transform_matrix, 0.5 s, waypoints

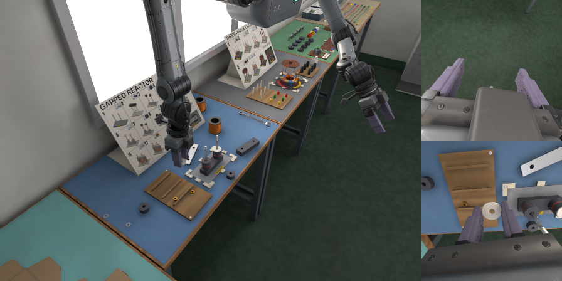R 111 -601 122, 0 -1 -100, -25 97 -1, 33. L 563 0 175, 71 0 -71, 0 -100 0, 94. Base. Camera 647 -1016 799, -52 54 -66, 73 68 -1
right matrix: -0.969 -0.249 0.001 0.111 -0.249 0.968 -0.011 -0.601 0.001 -0.011 -1.000 0.122; gripper: 0.033
left matrix: 0.709 0.003 0.706 0.563 -0.001 -1.000 0.005 0.000 0.706 -0.004 -0.709 0.175; gripper: 0.094
base: 0.000 0.000 0.000

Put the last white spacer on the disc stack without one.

right matrix: -0.790 -0.613 -0.004 0.136 -0.613 0.790 0.000 -0.506 0.003 0.002 -1.000 0.159; gripper: 0.031
left matrix: 0.709 0.003 0.705 0.563 -0.001 -1.000 0.005 0.000 0.705 -0.004 -0.709 0.175
